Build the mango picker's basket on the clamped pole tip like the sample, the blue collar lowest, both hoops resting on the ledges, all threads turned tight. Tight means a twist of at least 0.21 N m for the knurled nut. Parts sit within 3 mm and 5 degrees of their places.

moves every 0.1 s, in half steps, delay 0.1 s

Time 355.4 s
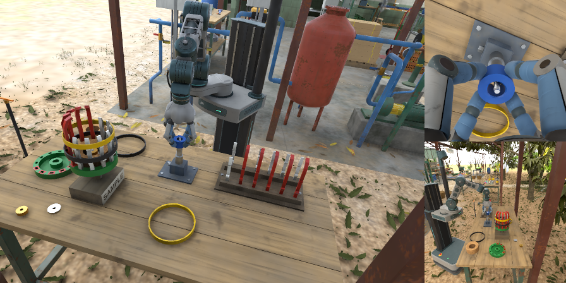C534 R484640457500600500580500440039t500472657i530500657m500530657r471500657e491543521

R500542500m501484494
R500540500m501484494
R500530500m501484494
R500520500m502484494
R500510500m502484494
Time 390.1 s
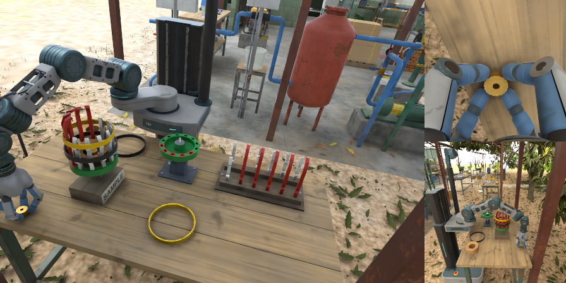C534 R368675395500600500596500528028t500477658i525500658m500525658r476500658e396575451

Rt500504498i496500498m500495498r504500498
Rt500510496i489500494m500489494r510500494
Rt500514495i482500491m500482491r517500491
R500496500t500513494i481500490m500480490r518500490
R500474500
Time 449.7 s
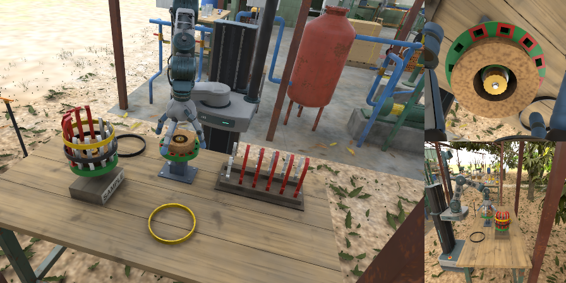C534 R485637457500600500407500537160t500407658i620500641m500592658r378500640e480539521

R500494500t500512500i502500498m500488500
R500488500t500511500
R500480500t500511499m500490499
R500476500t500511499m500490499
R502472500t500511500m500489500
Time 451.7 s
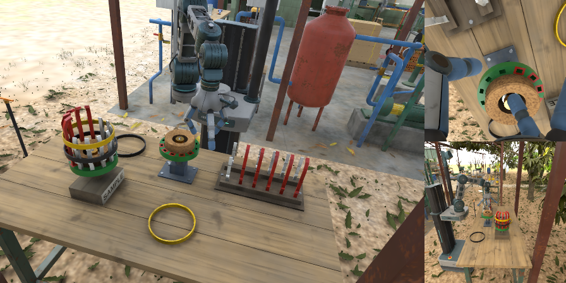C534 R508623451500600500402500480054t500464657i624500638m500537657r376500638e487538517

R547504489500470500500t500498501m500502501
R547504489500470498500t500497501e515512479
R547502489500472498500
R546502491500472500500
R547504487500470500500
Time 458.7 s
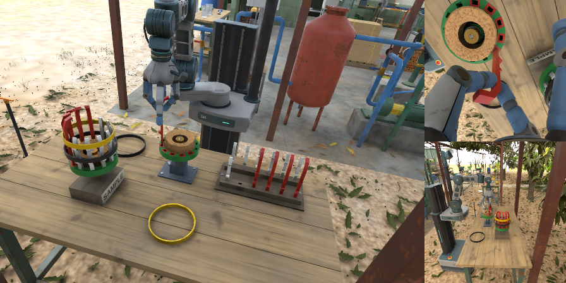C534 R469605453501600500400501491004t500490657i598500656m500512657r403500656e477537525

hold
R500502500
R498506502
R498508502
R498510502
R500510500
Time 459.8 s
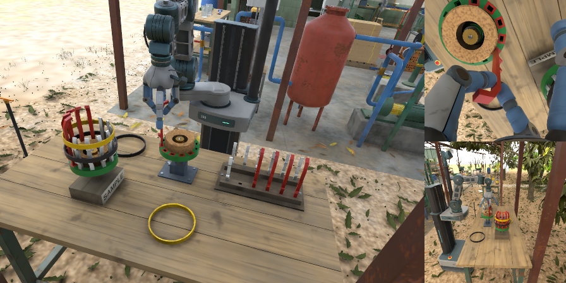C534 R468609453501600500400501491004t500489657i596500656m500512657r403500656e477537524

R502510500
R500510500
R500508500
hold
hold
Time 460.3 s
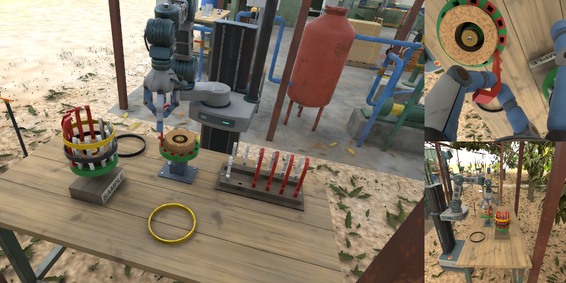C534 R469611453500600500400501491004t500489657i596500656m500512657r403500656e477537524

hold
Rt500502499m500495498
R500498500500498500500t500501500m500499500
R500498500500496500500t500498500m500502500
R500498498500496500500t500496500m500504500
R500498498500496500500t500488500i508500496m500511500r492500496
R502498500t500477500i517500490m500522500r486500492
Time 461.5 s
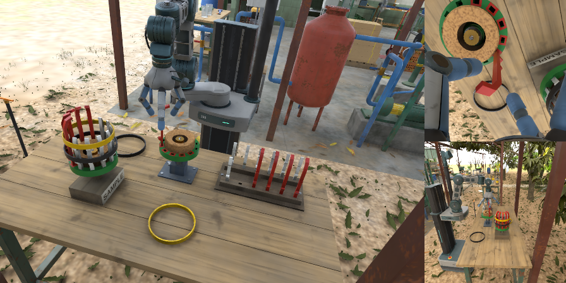C534 R469609453500600500401500488053t500464657i618500643m500536657r382500643e477537525

R506482502i503500498
R508482502r498500498
R510480499i501500499
R508466500500498500500
R510450499500496500500
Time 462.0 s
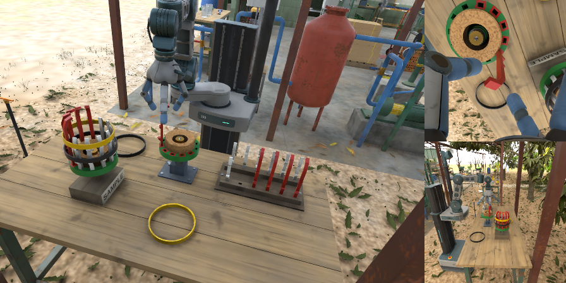C534 R471604454500600500401500488053t500464657i624500638m500536657r376500638e478537525

R532448492500490500500
R561458480500480500500
R593480473500468500500
R612502469500462500500
R617524473502462500500
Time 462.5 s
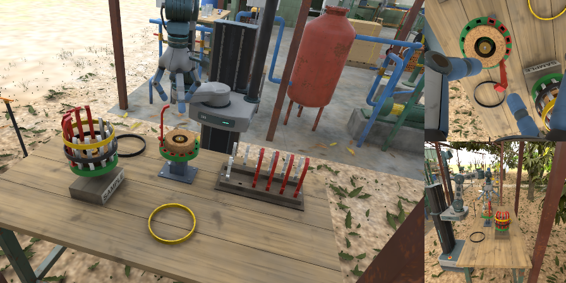C534 R484593450500600500404500473053t500464657i624500638m500536657r376500638e481536522

R613540479500464500500
R609550484500466500500
R611554485500468500500
R613560485500468498500
R613560487498468498500e540516460
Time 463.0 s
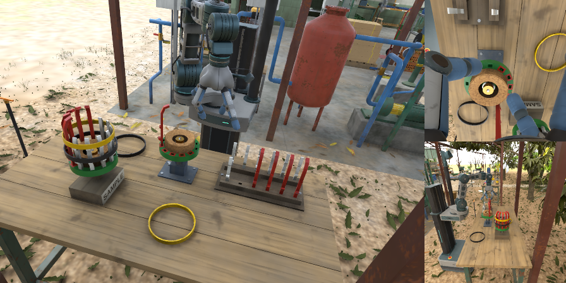C534 R514603445499600501417500444053t500464657i624500638m500536657r376500638e491537512

R611558487498468498500
R611558485500468498500
R609556482500468498500
R603554484498470500500
R584542489498474498500
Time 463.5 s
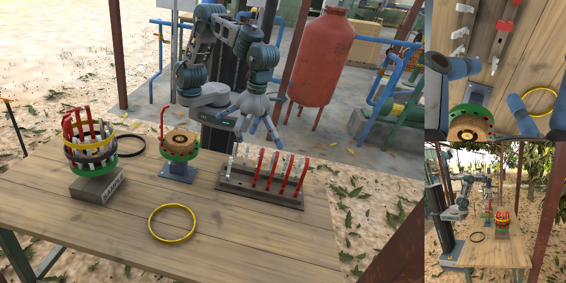C534 R545619441500600501438500421053t500464657i624500638m500536657r376500638e505542500

R560530490500482498500
R530516494500490498500
R510506497
hold
hold
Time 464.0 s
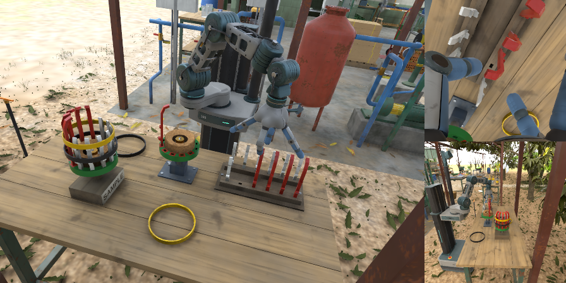C534 R559626440500600500450500413053t500464657i624500638m500536657r376500638e514545494

R500516500t500503500m500497500
R500534500t500504500m500495500
R498546496t500504500
R496550494t500504500m500495500
R495546488t500504500m500495500
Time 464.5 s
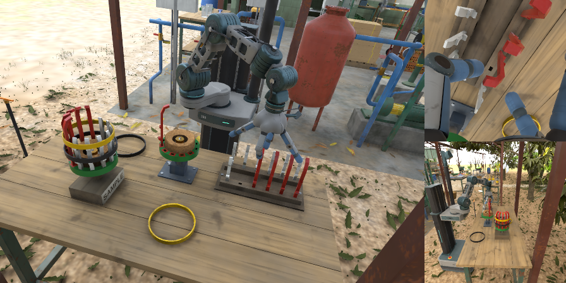C534 R559633439500600500450500413046t500468657i624500638m500533657r376500638e515547492

R497534486t500504500m500495500
R497518490t500504500m500495500
Rt500504500m500495500
Rt500504500m500495500
Rt500504500m500495500
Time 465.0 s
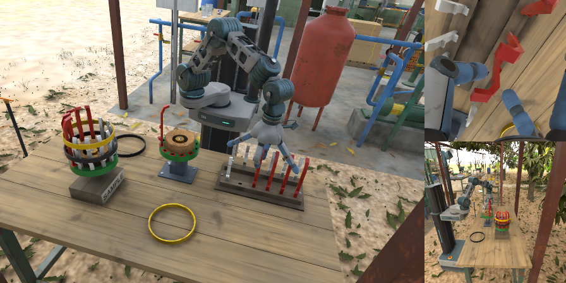C534 R558640437500600500450501413032t500474657i624500638m500525657r376500638e516549490

Rt500504500m500495500
Rt500504500m500495500
Rt500504500m500495500
Rt500504500m500495500
Rt500504500m500495500
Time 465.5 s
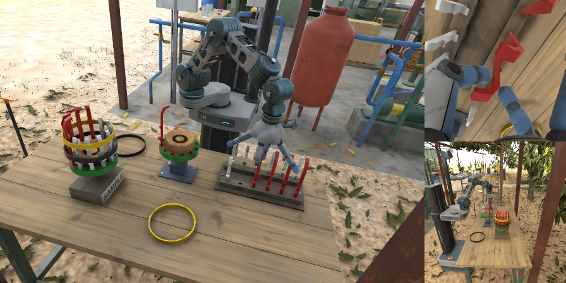C534 R558640437500600500450500413019t500480657i624500638m500518657r376500638e516549490

Rt500505500m500495500
Rt500505500m500495500
Rt500505500m500495500
Rt500502499i499500501m500494497
Rt500506495i497500503m500486491r503500503
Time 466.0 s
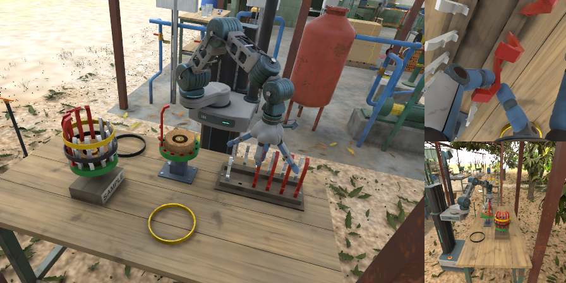C534 R558640437500600500450500413008t500486658i624500638m500513659r376500638e516549490

Rt500511493i493500506m500479486r507500506
R500500500i493500506m500479487r507500506
Ri493500505m500481488r507500505
Rt500506497i493500505m500487493r507500505
R500496500t500502499i493500505m500492496r507500505
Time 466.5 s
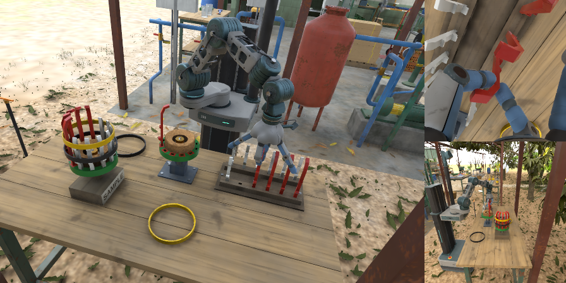C534 R558640437500600500450500413003t500488656i617500644m500510656r383500644e516549490

R500476500500500500500i493500505r507500505
R498456500t500503499i493500505r507500505
R484446497i493500504r507500504
R465448490t500505498i494500503m500491495r506500503
R433456482t500506497i496500502m500489494r504500502e461498510
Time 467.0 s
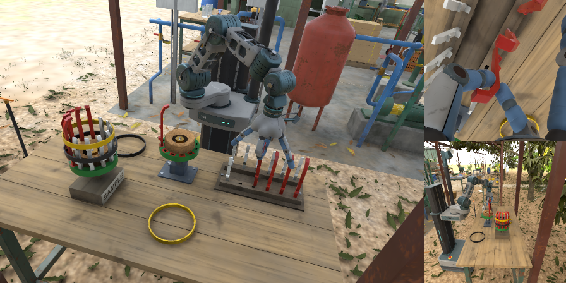C534 R557632436500600499450499413004t500487656i606500652m500510657r394500652e514547492

R406460475502498500500t500504498i495500503m500493496r505500503e450498509
R390464474i495500503m500491495r505500503
R386468473500496500500t500505497i496500502m500489494r504500502
R384468477t500507497i499500500m500487493r501500500
R381466483500496502500t500508496m500485491
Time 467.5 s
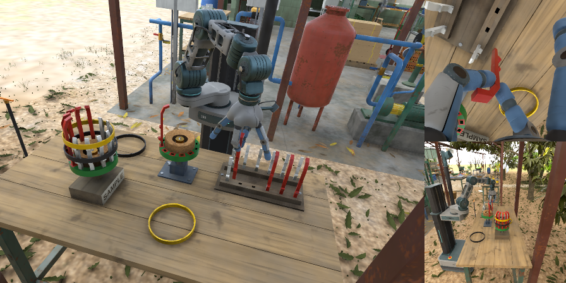C534 R532622430500600500452500412004t500488656i599500656m500510657r401500656e502545494

R383468487t500509495i499500500m500484490r501500500
R383468491t500510494m500482488
R382466497500502500500
R382466505500508500500m500482489
R387466521500516502500
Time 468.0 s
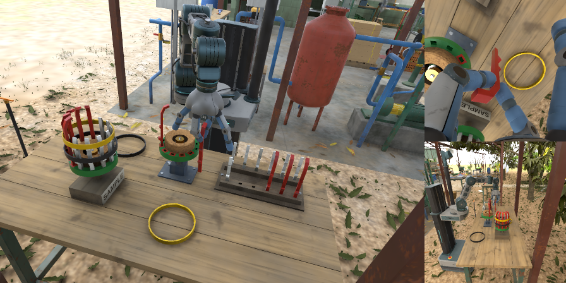C534 R500613427500600500453500412002t500488655i597500656m500510656r403500656e489543498

R392466536500526502500t500508496m500485491
R411470557500540500500t500507497m500487493
R434478572500550500500t500503499i499500501m500493496r501500500
R462486568500546502500i499500500m500492496
R485494553502536502500t500505497m500490494
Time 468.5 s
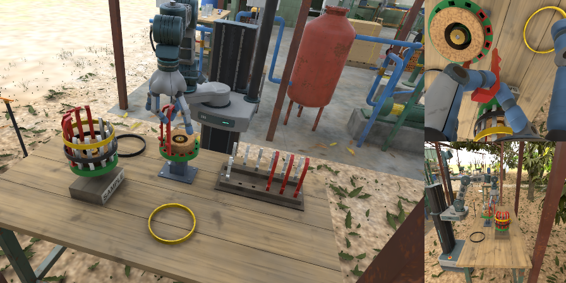C534 R474605438500600500430500429003t500487656i597500656m500510656r403500656e480539510

R498498528502520500500t500507497m500488493r499500500
R498500508t500508496i501500500m500486492
R500500500500502500500t500507497m500488493
R502500498500500500500t500503498m500493496r501500500e494506500
R502500500t500503499r501500500
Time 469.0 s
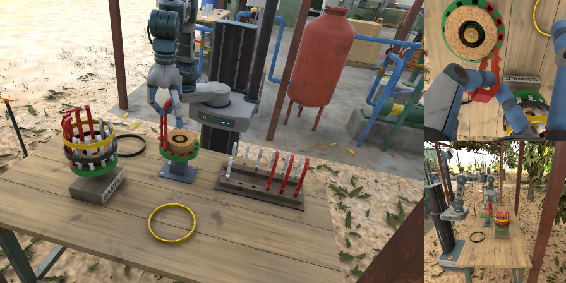C534 R472604445500600500418500442003t500488656i597500656m500510656r403500656e479538517

hold
hold
hold
hold
R498502500
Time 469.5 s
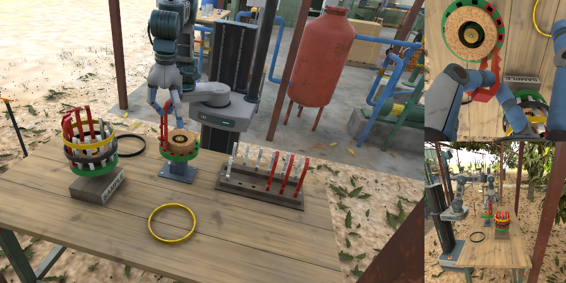C534 R472604445500600500419500442004t500487656i597500656m500510656r404500656e478538517

R496506500
R496508500
R496510498500498500500
R498510498
R500510500
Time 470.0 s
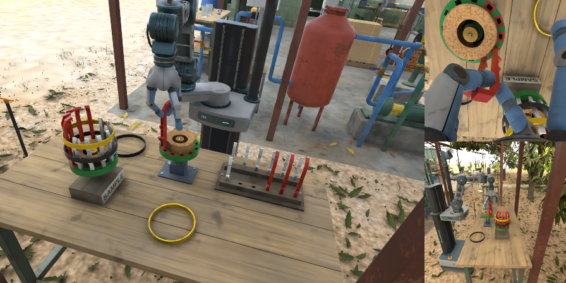C534 R472606445500600500419500441004t500487656i597500656m500510656r404500656e478538517

R500510500
R500512500
R502512500
R502510500
R502510500
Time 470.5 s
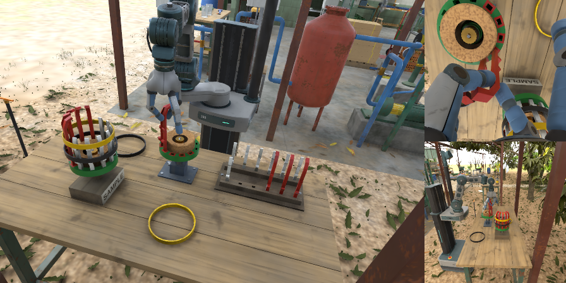C534 R472609445500600500419500441004t500487656i597500656m500510656r404500656e478539517

R502510500
R502508500
hold
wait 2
Rt500502499m500496498
R500498502500498500500t500501500m500499500
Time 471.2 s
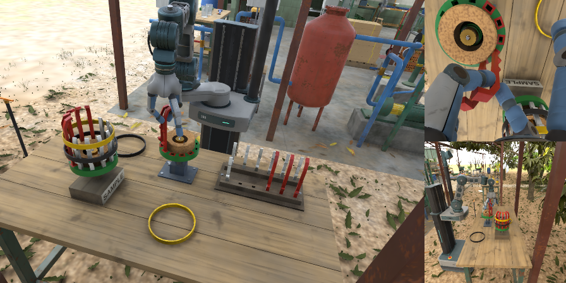C534 R472611445500600500419500441004t500487656i597500656m500510656r404500656e478539517

R500498500500496500500t500498500m500502500
R500498500500496500500t500495500m500504500
R500498500500496500500t500488500i508500496m500512500r492500496
Rt500478500i515500491m500523500r482500490
R500494502t500483501i517500490
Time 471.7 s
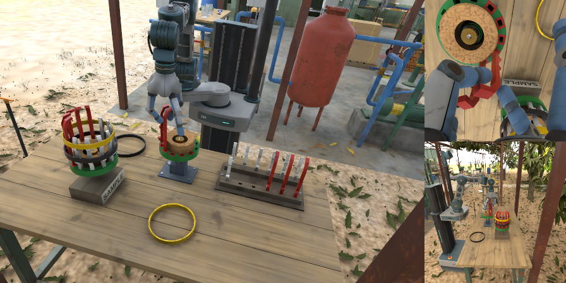C534 R472611445500600500421500439022t500478657i601500654m500519657r400500654e478539517

R502488502i516500489m500513500r483500488
R504484502i513500490r488500491
R504482504t500499500
R504482504i505500495m500501500r495500496
R506482506
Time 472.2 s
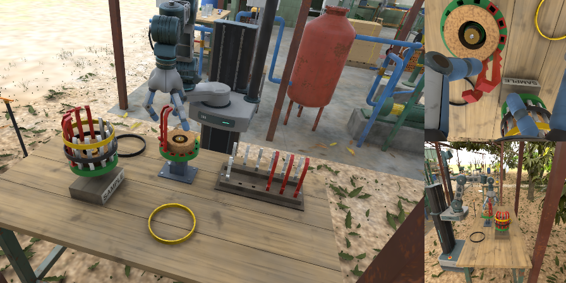C534 R473607446500600500421500439053t500464658i622500640m500536657r378500640e478538518

R506482506
R506480506i501500499r499500499
R506468504
R508458500500498500500
R527460488500494500500
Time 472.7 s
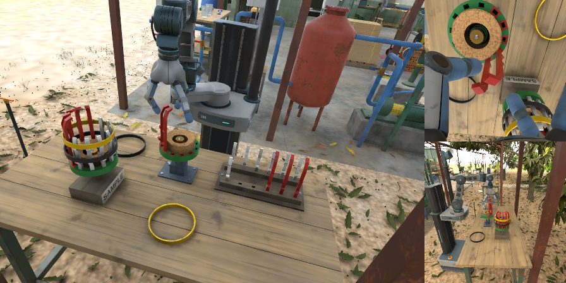C534 R475600447500600500421500439053t500464657i624500638m500536657r376500638e479537519

R555474479502490500500
R584492469502488500500
R604506466500484500500
R614520469500484500500
R617528477500486500500
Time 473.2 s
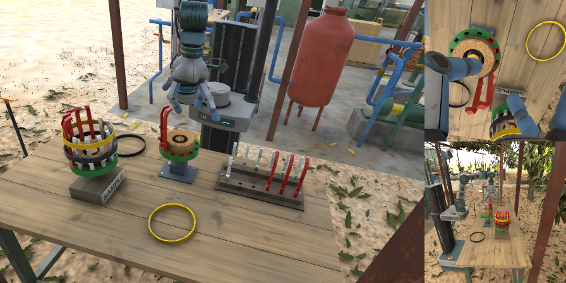C534 R494597441500600500428500430053t500464657i624500638m500536657r376500638e485538513

R615534487500486500500
R616538495498488498500
R614542499498488498500
R614546501500488498500e540514468
R614546499500490500500
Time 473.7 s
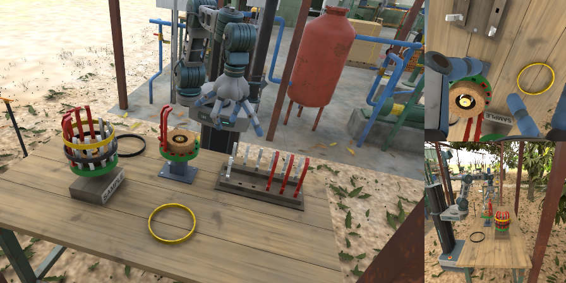C534 R526607439500600500437500422053t500464657i624500638m500536657r376500638e496539505

R612546499500490498500
R614546495500488498500
R612546493500488498500
R608544492500488498500
R598542490498490498500
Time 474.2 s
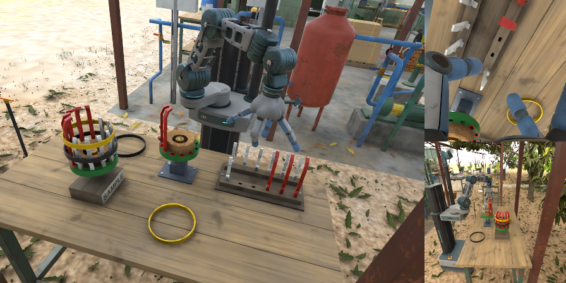C534 R556619438500600501445500416053t500464657i624500638m500536657r376500638e511543495

R576534492498492498500
R550526493
R524512497500498500500
R508504498
R500500500
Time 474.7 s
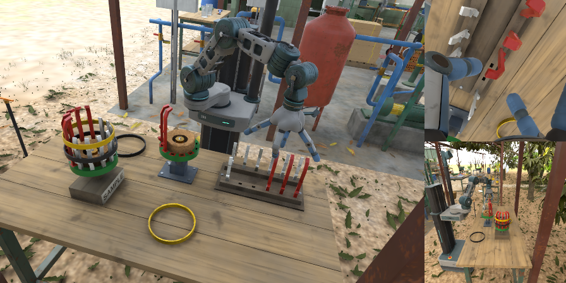C534 R571626437500600500450500414053t500464657i624500638m500536657r376500638e523548488

hold
hold
hold
R500516500500498500500t500505500m500496500
R500534498
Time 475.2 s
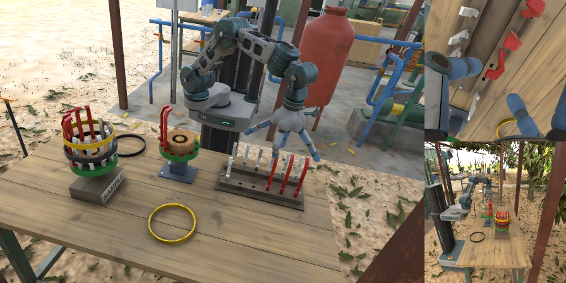C534 R571627436500600500450500413053t500464657i624500638m500536657r376500638e523548488

R500548496t500505500m500496500
R498550494t500505500m500496500e502522492
R497544490t500505500m500496500e501524490
R495534486t500505500m500496500e503516488
R497520490t500505500m500496500
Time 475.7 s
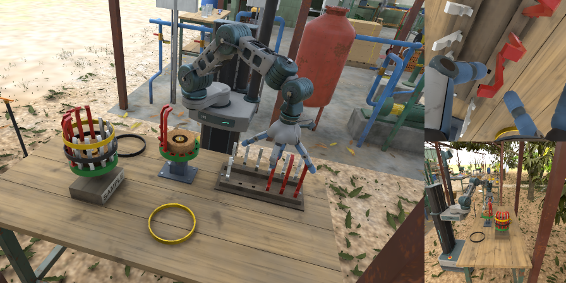C534 R571638435500600500450500413038t500473657i624500638m500530657r376500638e524552486

Rt500505500m500496500
R500498500t500505500m500496500
Rt500505500m500496500
Rt500505500m500496500
Rt500505500m500496500
